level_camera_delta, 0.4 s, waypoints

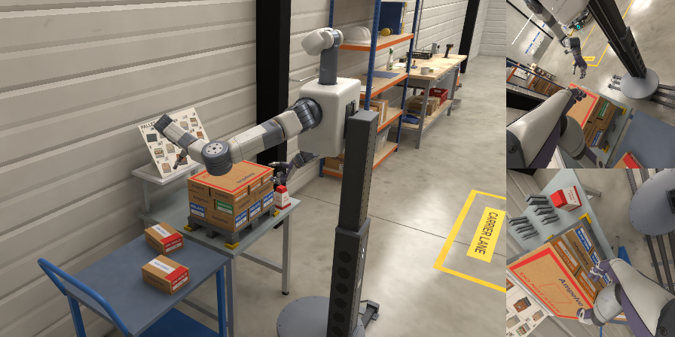R 88 868 1877, -97 11 23, 13 99 7, 62, tips 14 9 124, 24 86 125, 6 85 125, -10 40 66, -21 39 60. L -264 714 1612, -7 99 10, -90 -2 -44, 96, tips 15 28 114, 21 -121 114, 4 -122 115, -13 -122 112, -28 -118 91. Base. Camera 1202, 0 41 91, 100 1 0

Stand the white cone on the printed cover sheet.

R529472577519443510499t500500500i500499500m500500500r500500500l500500500 L500500500t500499500i500500500m500500500r500500500l500500500 B500500500
